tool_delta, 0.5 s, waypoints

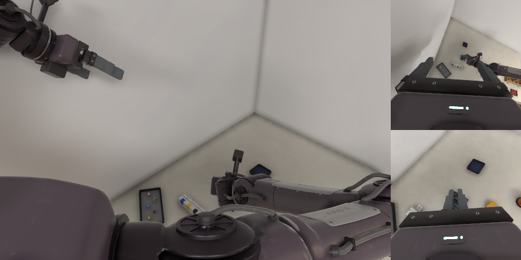R 102 686 671, 13 64 75, 99 0 -17, 9. L -209 297 623, 56 68 47, 79 -26 -56, 110. Camera 763, -1 59 81, 100 2 0

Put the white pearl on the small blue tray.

R531522522496500503491 L500500500500500500500
